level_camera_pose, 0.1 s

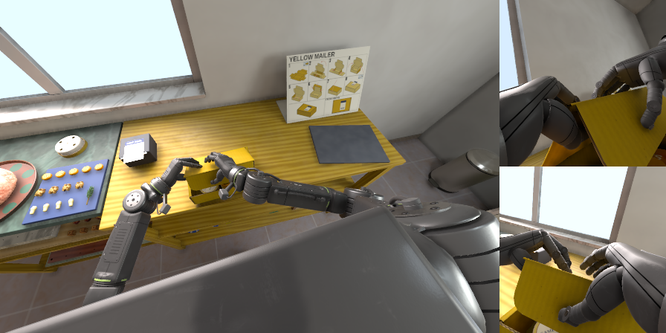R -133 488 287, -66 74 13, -28 -40 87, 62, tips 15 1 104, 18 75 105, 3 75 105, -10 76 102, -23 77 91. L -176 489 304, 75 48 46, -12 77 -62, 4, tips 11 -23 103, 18 -40 105, 3 -39 104, -11 -37 102, -23 -39 92. Base. Head -17 58. Camera 632, 0 85 53, 100 0 0
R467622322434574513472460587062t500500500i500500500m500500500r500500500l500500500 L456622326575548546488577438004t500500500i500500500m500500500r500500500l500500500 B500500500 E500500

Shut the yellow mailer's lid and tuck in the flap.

R466624324433573516473456586062t492501500m500499500r500499500 L456624326572554544483575437000t499463481i496523486m503522483r502505497 E499499
